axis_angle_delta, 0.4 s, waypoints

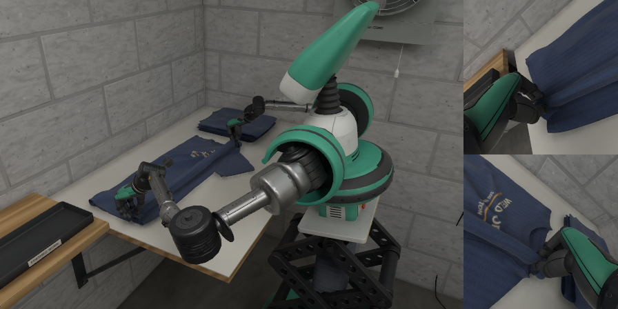R 531 -345 845, 3 1 -100, 99 -13 3, 0, tips 14 35 126, 21 44 123, 4 45 124, -13 47 121, -27 49 110. L 582 254 835, 2 -4 -100, -100 1 -2, 0, tips 17 -40 124, 21 -55 126, 5 -53 125, -13 -47 122, -28 -49 109. Base. Camera -141 969 1563, 41 -78 -47, -89 -47 1

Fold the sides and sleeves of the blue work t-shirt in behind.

right position: -0.4 -0.2 0.8; thumb: 0.7 4.7 -2.6; index: -0.2 -1.8 -1.0; middle: 0.0 -0.9 -0.5; ring: 0.0 0.0 0.0; little: 0.0 0.1 0.0
left position: 0.0 0.0 0.0; thumb: 0.4 -3.8 -2.2; index: -0.2 2.4 -1.2; middle: 0.0 1.1 -0.6; ring: 0.0 0.0 0.0; little: 0.0 0.0 0.0
